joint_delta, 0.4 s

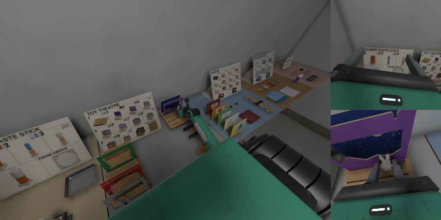R joints 1 22 10 95 -149 43 -10, 638 -463 59, 84 -1 -55, -2 -100 -1, 33. L joints 13 36 49 132 -116 91 -9, 467 517 483, 95 -11 -29, -13 -99 -5, 110. Torso joints 738. Base. Head -30 46. Camera 123 -40 730, 60 -35 -72, -50 -86 0

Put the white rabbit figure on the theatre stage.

R499498497488502487495496 B500500500
